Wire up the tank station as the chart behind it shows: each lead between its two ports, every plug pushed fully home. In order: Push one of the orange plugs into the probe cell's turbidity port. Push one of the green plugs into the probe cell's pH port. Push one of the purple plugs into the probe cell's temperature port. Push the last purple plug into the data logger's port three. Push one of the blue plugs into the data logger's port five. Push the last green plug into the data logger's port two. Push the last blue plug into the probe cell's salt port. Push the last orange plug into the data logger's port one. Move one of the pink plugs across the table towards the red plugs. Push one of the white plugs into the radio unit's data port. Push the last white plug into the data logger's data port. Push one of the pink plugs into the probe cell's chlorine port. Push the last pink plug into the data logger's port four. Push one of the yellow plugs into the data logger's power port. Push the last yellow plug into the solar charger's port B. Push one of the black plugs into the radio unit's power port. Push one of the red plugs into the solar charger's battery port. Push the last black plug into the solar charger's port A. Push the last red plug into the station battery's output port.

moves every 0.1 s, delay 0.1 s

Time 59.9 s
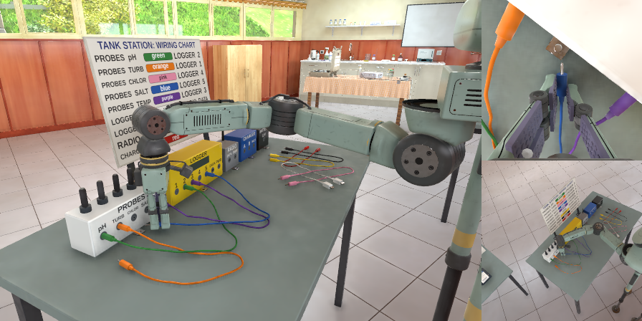C520 R451603423500600500485500599011e529548468

R511472496500511500500e506483503
R510481499499521499500e507486504
R506491502499530499500e505492503
R502500505500534499500e503497502
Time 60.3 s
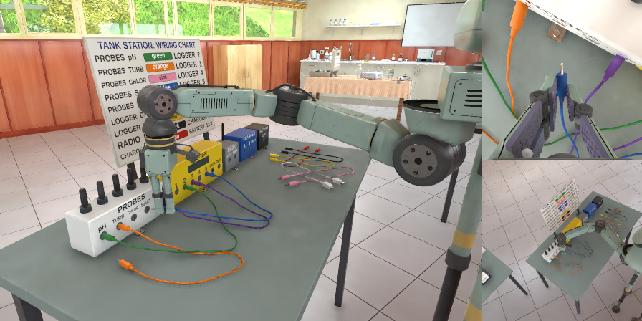C520 R456592422500600500507500600011e532542469

R495509508500530500500e500503501
R489514510500521500500e496507498
R488514508500511500500e496506497
R491511505
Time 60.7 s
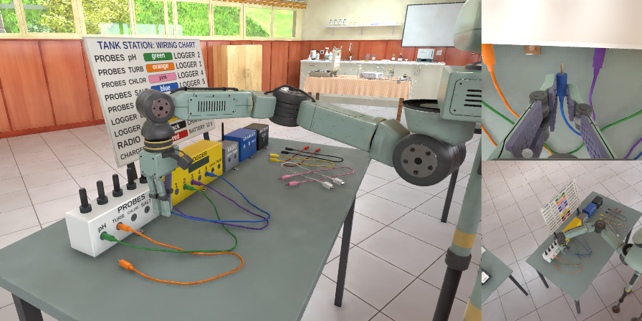C520 R453596425501600500545500589012e532543469

R496505502
hold
hold
R497499501
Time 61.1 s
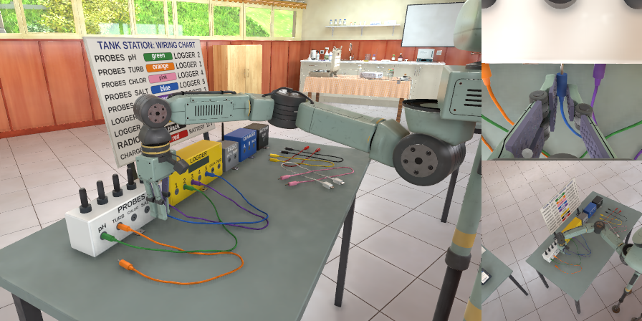C520 R451598426500600500545500589012e531544469

R494499502
R494500502
R494500503
R492500504
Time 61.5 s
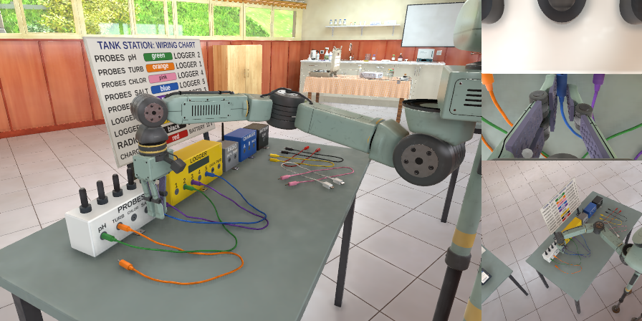C520 R449598427500600500545500589011e530544468

R490500505
R489500506
R489500507
R490500506
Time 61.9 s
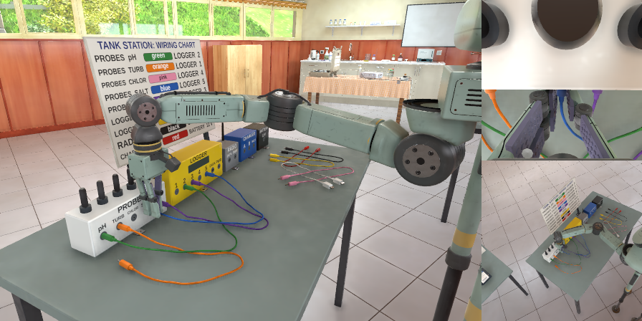C520 R446598428501600499545500589011e528545465

hold
hold
R498500502
R501500500
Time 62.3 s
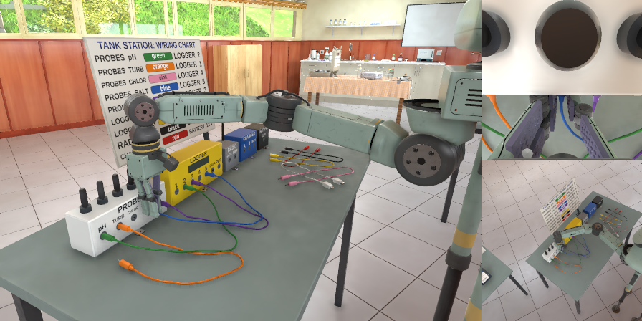C520 R445598428502600499545500589011e527545464

R502500500
hold
hold
R501499500500500500513
hold
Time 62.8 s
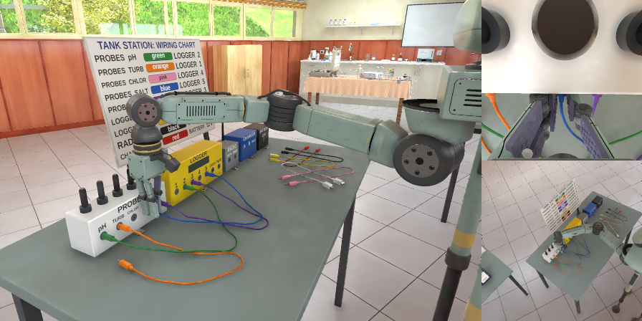C520 R446598428500600500545500589011e528545466

hold
hold
hold
hold
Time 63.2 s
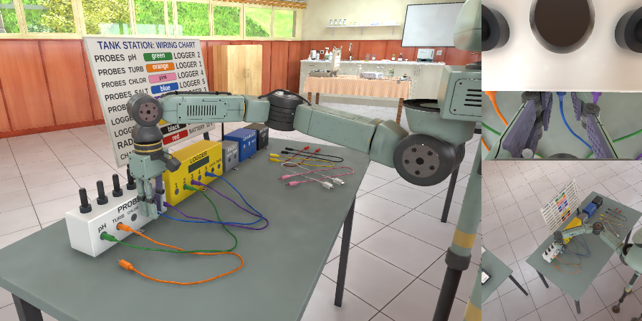C520 R446598428500600500545500589025e528545466

R502498499
R504493498e502493501
R506486494e502489500
R509480487500501500500e502488499
R507481476500502500531e497488493
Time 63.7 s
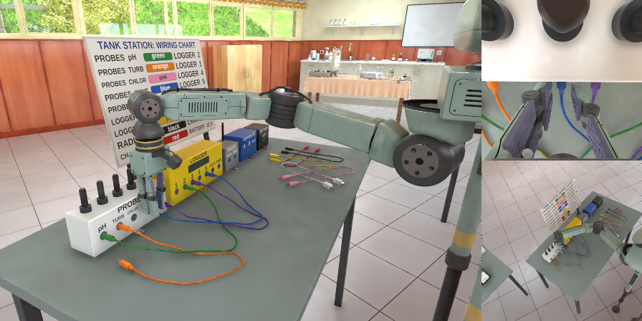C520 R447596428500600500545500589025e529542466

R500487463500503499500
R493495452500504499500
R489499443500505500500
R489501443500505500500e478499462
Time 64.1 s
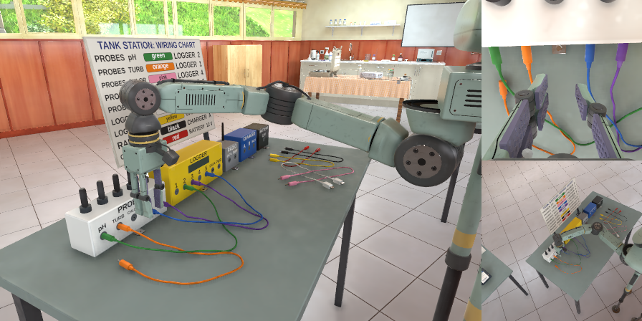C520 R448589412500600500549500587040e525539459

R490504448500505500500e481499463
R492507458500504500500e485502469
R494507471500502501500
R496505485500501501500
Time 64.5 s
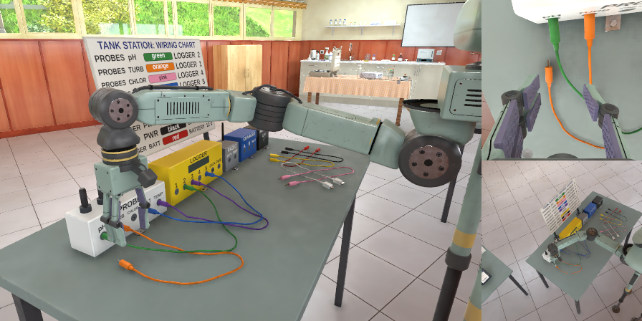C520 R444591390501600500555499584056e516540443

hold
R500501499
hold
hold
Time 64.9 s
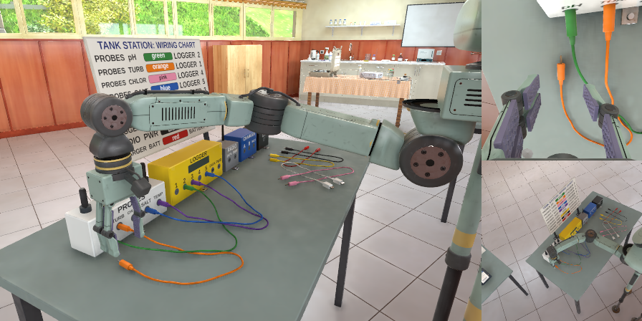C520 R443592386500600500556500583056e515540440

R500503500500500500474
R500508500
R500516500
R500522500
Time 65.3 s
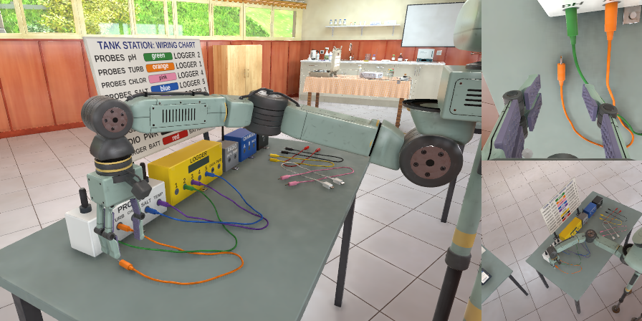C520 R443594386500600500556500583051e515541440

R500524500
R500524500e500510503
R500518500e501507503
R500511500e501504502
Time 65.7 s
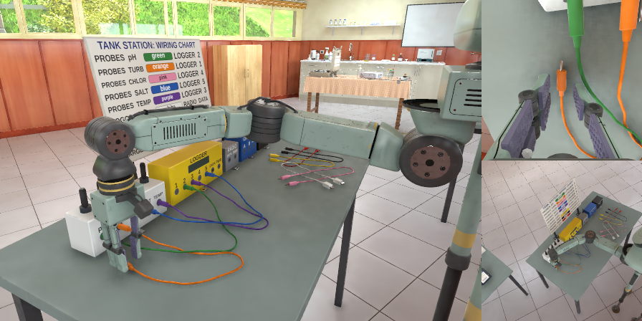C520 R443604386500600500556500583030e514546441

R500505500
hold
hold
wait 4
R499501500500500500470
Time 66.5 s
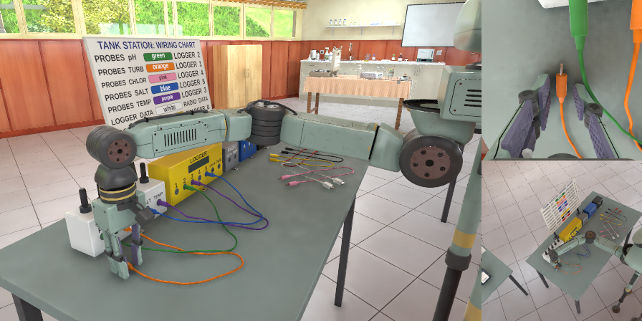C520 R443607386500600500556500583030e514547442

hold
hold
hold
hold
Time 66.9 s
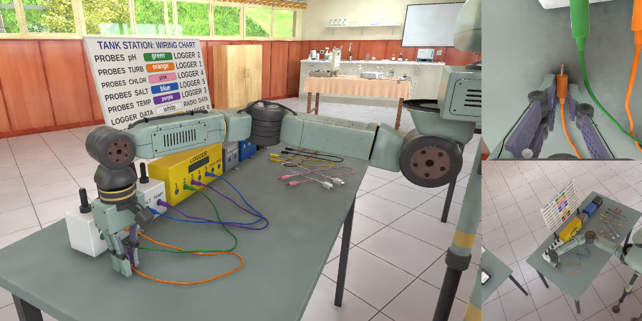C520 R443607386500600500556500583012e514548441

hold
hold
hold
R500497500
R500491500
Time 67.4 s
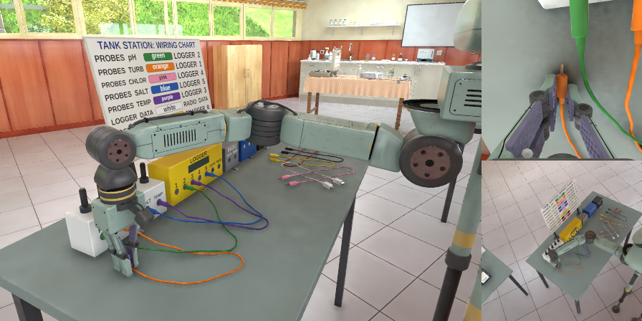C520 R443607386500600500556500583011e514547441

R500481500
R501469500
R502464502
R505465506e505480503
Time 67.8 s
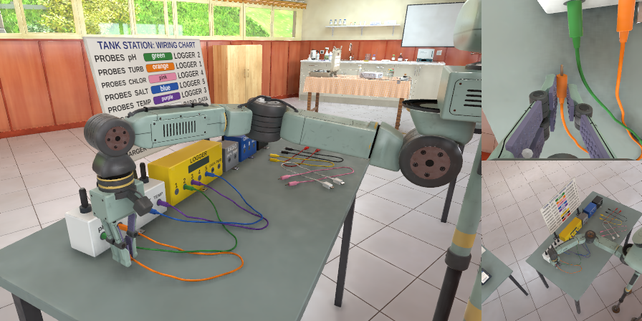C520 R443599386500600500556500583011e514544441

R512474516500499500500e510483516
R521484527500498500500e517490532
R529493537499498499500e523495543
R535498545499498499500e530496549
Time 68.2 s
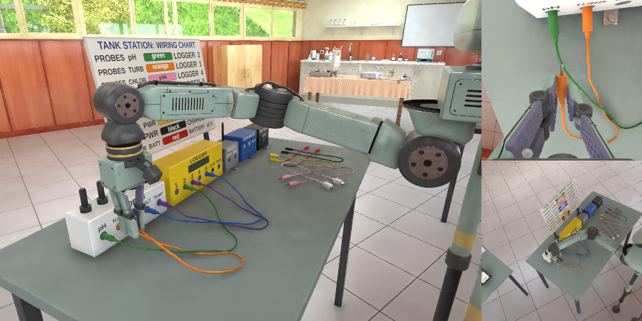C520 R448588393499600500554500584011e519538448

R538500549500497499500
R538500548500497499500
R535501550500497498500e538502541
R528501552500497499500e537502535
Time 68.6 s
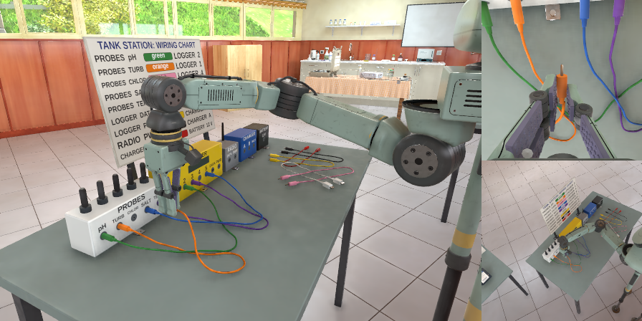C520 R463587413499600500551501586011e533537470

R518501555500497499500e534503529
R506501557500497499500e527504521
R497505554500498499500e518506514
R492511546
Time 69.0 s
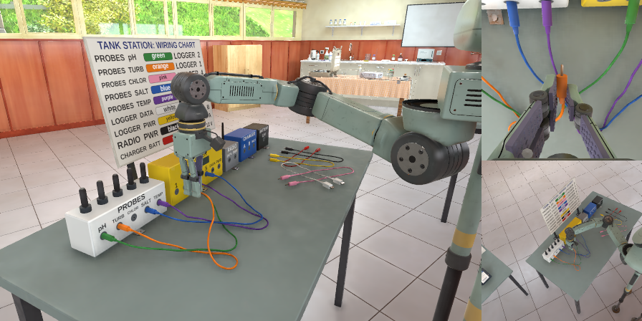C520 R471587436500600499547501588011e548538483

R489518533501499500500
R487523520
R488523511
R492516505
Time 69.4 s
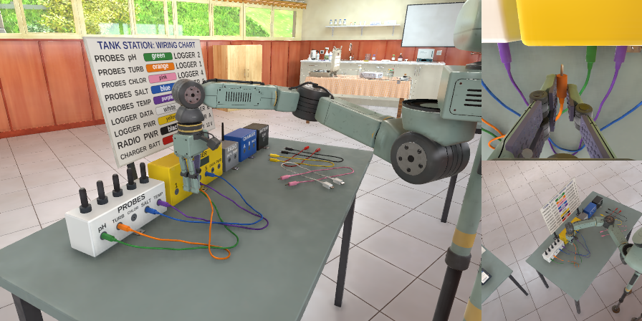C520 R467594452501600499546500589011e550543485

R496509502
hold
hold
hold
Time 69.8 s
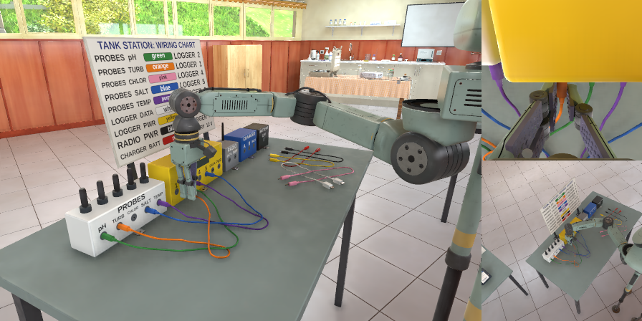C520 R464599453500600500546500589011e549546485

hold
hold
R497500502500499500500
R494499503
R494499503
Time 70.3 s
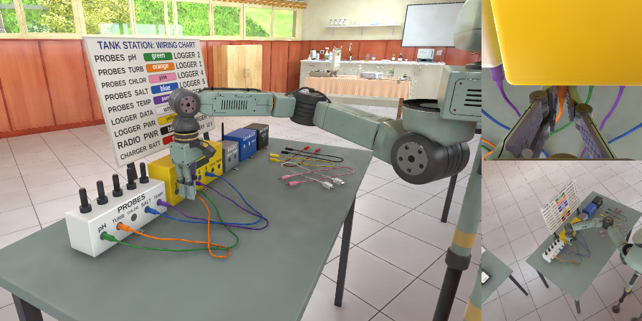C520 R464599453500600500545500589011e548546485

R494500502
R493500504e497497497
R491500505
R488499506
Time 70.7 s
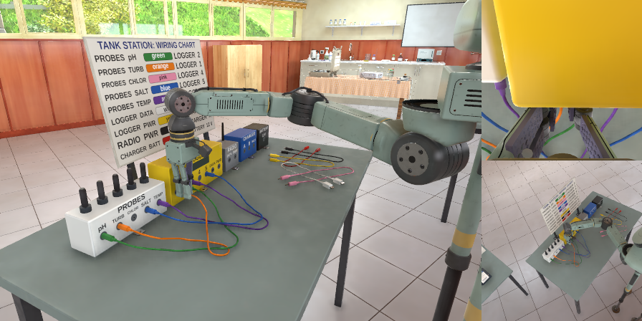C520 R461599454501600499545500589012e546546483

R488499506
R490500506
hold
hold
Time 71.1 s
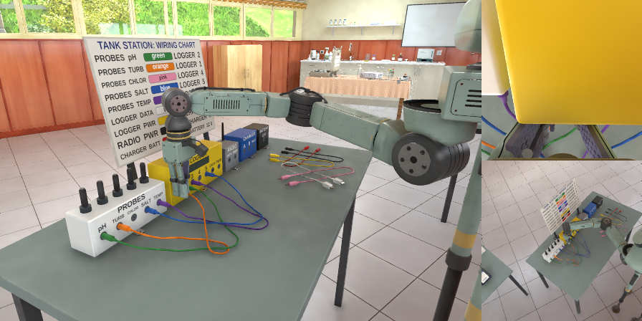C520 R459598455501600499545500590012e544546482

R497500502
R501500500
hold
R501499500
hold
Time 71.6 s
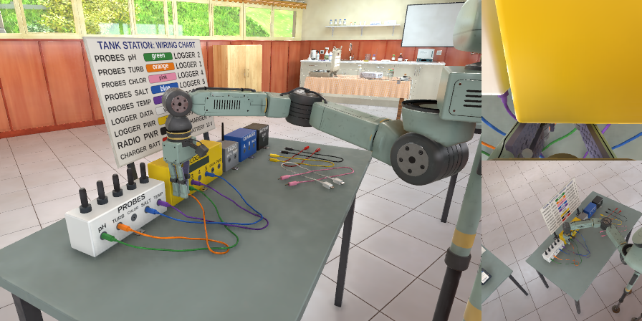C520 R459599455500600500545500589012e545546482

hold
R501499500500500500513
hold
hold
hold
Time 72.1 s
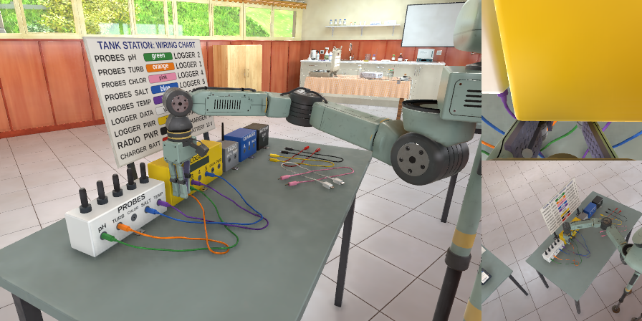C520 R459598455500600500545500589016e545546482

hold
hold
R501498499
R504493498
R511486498500499500500
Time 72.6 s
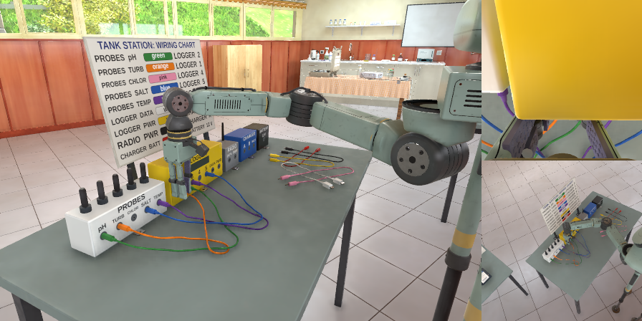C520 R459598455500600500545500589025e545546482

R518480500500497500500e516487508
R527481507500493500531
R536488518500488500500
R544495528500484499500
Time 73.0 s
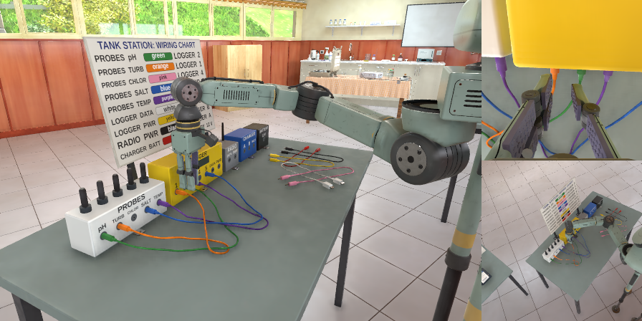C520 R467591456499600500540500592025e552542486

R549499534500481499500e549503522
R551500536499479499500e554503520
R552500536499479499500e554506516
R553501538500479499500e557509513
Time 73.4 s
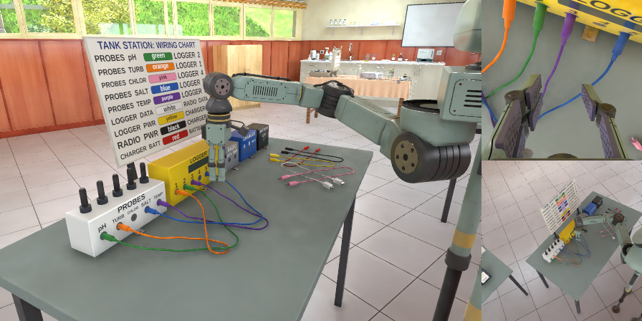C520 R487589470499600500514500599055e573543496

R552501537500479499500e557502508
R552500537500479499500e557491502
R552500537500479499500e557496499
R553501538500479499500e555504496
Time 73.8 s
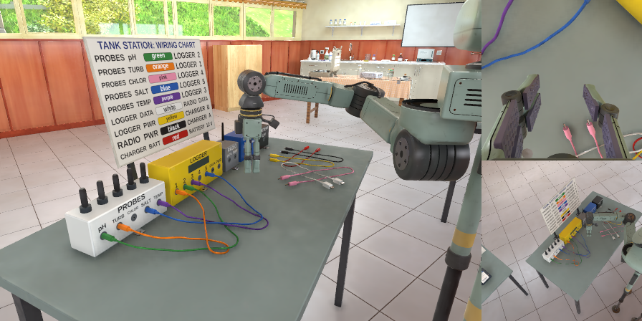C520 R509589486499600500483500599056e598543500

R551501537500480500500e551506493
R547505534500481499500e546497490
R538510527500484499500e537495490
R526514518500490499500
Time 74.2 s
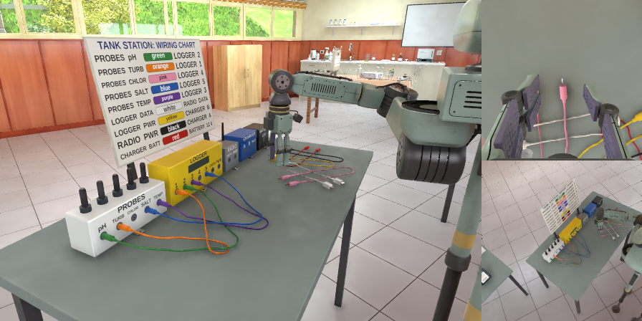C520 R531590502499600500454500589056e620544497

R513513509500495500500
R505509504
R501504501
hold
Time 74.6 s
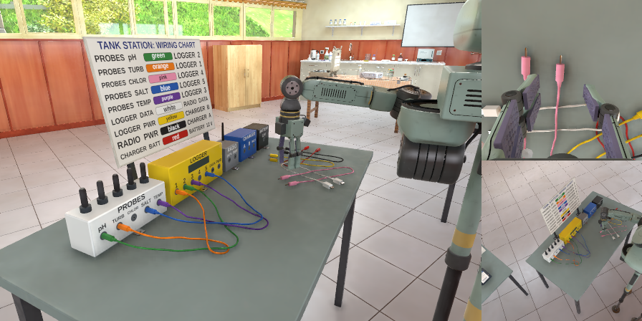C520 R538596507499600500445500584056e627546495

hold
hold
R500502498500503500474
R499506497500505500500
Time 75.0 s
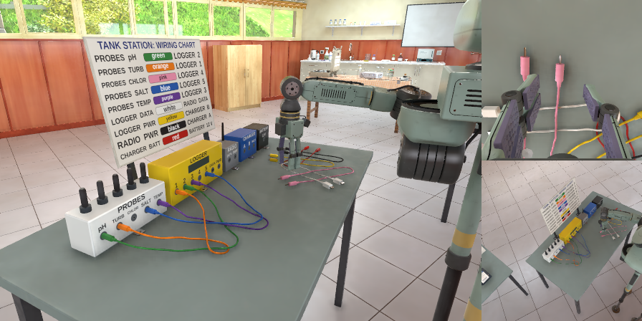C520 R538596507500600500446500584056e627546495

R499512498500504500500
R500517498500502500500
R500519499
R500519500e502507500
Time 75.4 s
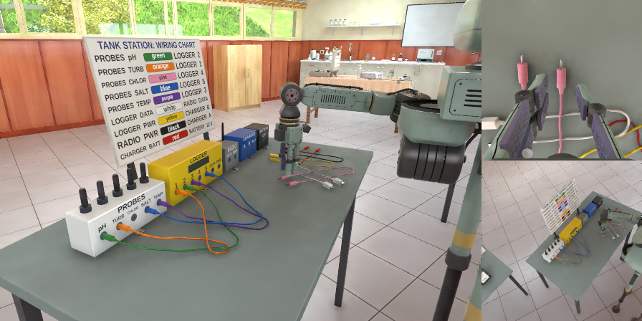C520 R538602506500600500450500587031e628549496

R500514500
R500509500
hold
hold
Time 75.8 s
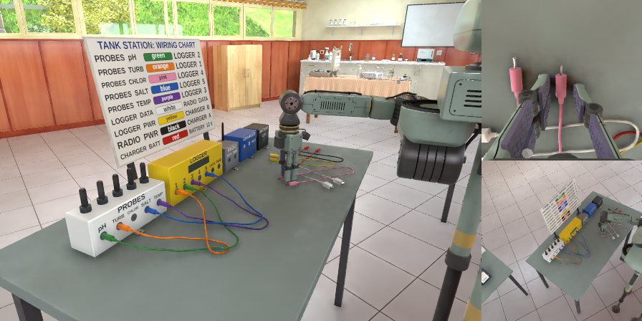C520 R538607506500600500450500587030e628551496

R500501500500500500470
hold
hold
hold
hold
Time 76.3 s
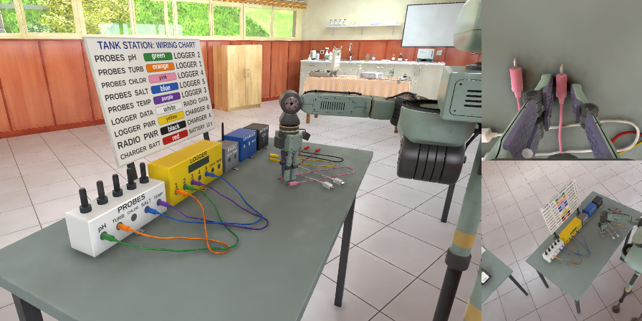C520 R538607506500600500450500587018e628551496

hold
hold
hold
hold
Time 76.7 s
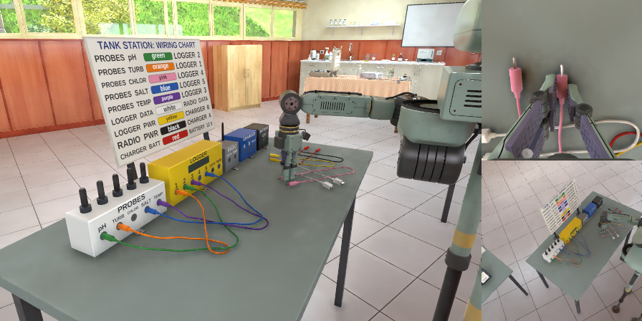C520 R538607506500600500450500587012e628551496

R500495500
R500488500
R502477502500502500500
R503470506500505500500
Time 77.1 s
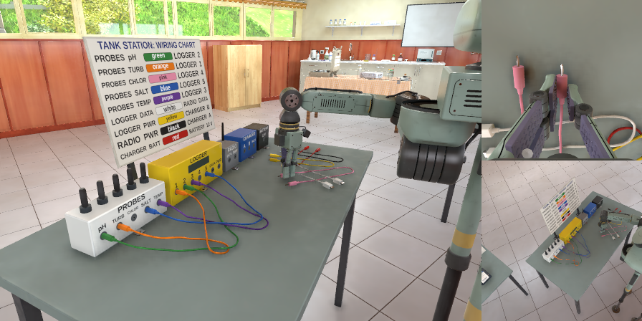C520 R538604506500600500451500587012e628550496

R509469516499511500500e505481496
R515472526499518500500
R522473538500527500500
R526476544500532500500
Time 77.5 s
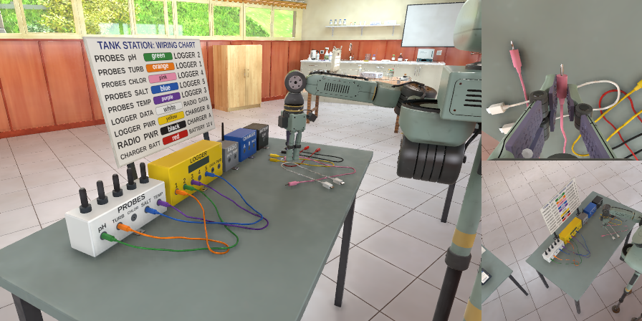C520 R543590514499600499470501595012e630543494

R529476548500535500500e509485493
R529477547501534500500e505483494
R529478547501534500500e501485496
R531482546501535500500e500489497
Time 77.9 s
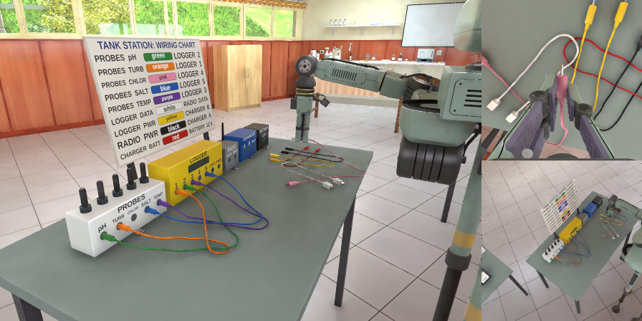C520 R555580535498600499522501598012e633538492

R535492542501535499500e502493497
R539502539501535499500e505498497
R544512536501535500500e510505497
R546519532501534500500e513508496
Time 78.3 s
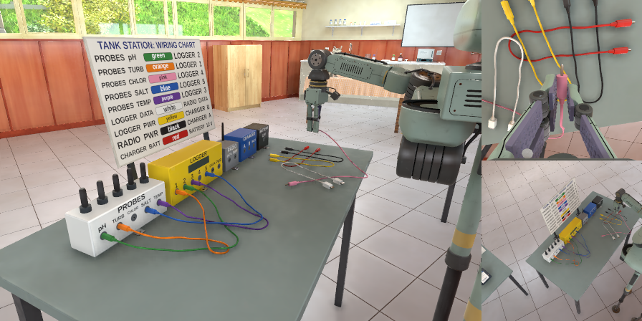C520 R571577553498600500568501573012e634535491

R549523531501535499500e513509495
R548523530501535499500e509509497
R547523529501534500500e506511500
R546524529501533500500e502512502
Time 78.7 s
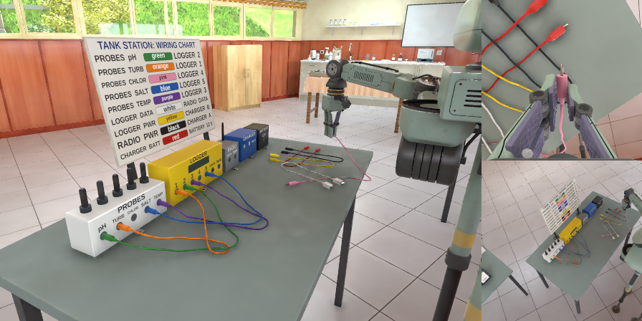C520 R591587567499600501596501529012e638538490

R539526524501528499500
R530529519501522499500
R517531512501513499500
R508531506501506499500
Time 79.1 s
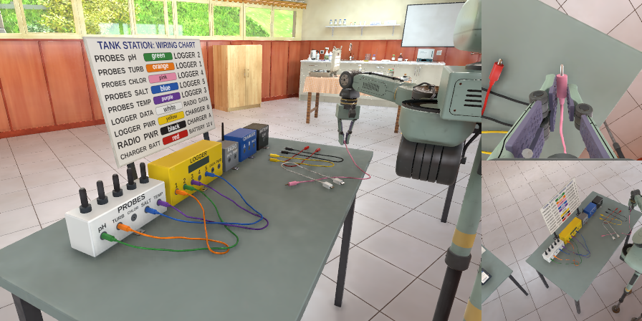C520 R606597576500600502600500494012e638544491

R501523502
R500514500501500500518
R499506499
hold
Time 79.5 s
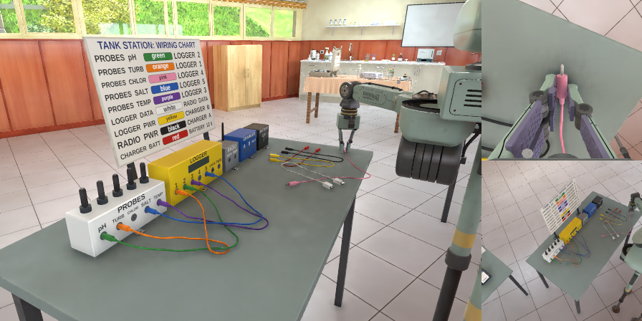C520 R608607578500600503599500488014e639550491

R498502500
hold
hold
hold
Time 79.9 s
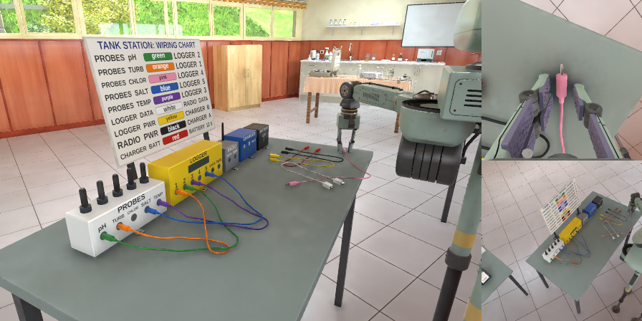C520 R608607577500600503599500488029e639550491

hold
R499496500500500500526
R499489500e499490499
R499477499500499500500
R499469497500496500500
